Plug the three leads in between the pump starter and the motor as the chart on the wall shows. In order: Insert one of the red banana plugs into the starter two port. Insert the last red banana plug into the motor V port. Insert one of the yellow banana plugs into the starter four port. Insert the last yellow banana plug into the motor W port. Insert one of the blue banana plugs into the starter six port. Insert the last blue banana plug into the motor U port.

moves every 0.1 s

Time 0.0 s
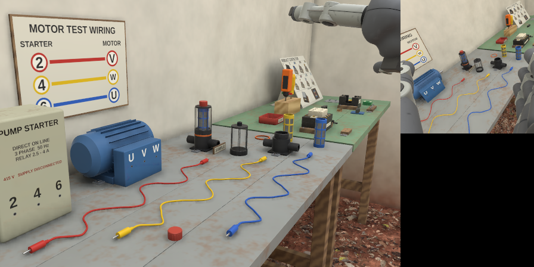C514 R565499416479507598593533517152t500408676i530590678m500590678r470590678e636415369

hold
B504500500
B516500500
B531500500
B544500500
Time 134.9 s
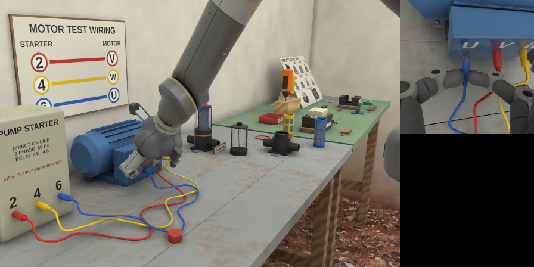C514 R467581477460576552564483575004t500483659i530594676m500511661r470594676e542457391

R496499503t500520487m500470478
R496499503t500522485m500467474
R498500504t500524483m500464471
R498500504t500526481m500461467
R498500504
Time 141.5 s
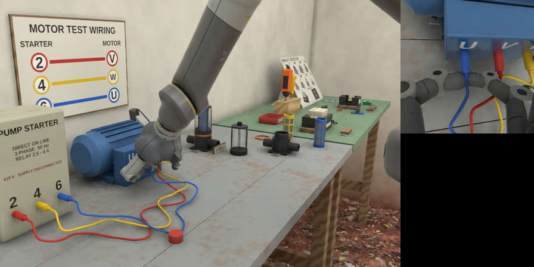C514 R467585479460576551563482576000t500487653i530600674m500504659r470600674e541458396

R491493514
R489492514i500498501m500467471r500496502
R488492515
R487491515i500498501
R487491516
hold
R487491515
Ri500499500
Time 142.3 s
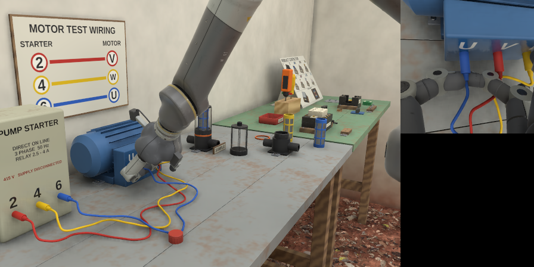C514 R467585480460576552563482576000t500487653i530598676m500504659r470595677e540459396

hold
R487492515i500499500
R488494513i500498501
R490497510
R492497508
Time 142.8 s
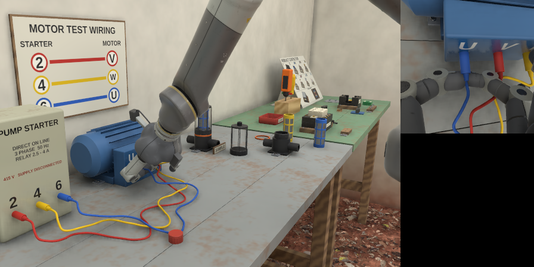C514 R467585480459575552563482575000t500487653i530596676m500503658r470595677e540459396

R495497506
R497497504
R499497503
R501498501t500520489
R503498499m500467471
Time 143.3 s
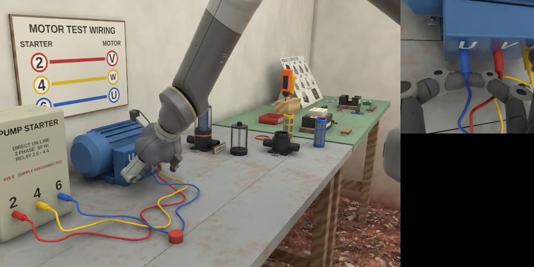C514 R467585480460575552564482575000t500488654i530596676m500503659r470595677e540459395

R505498498t500520488
R506499498
Rt500521487i500499500m500467470
Rm500467470
hold
hold
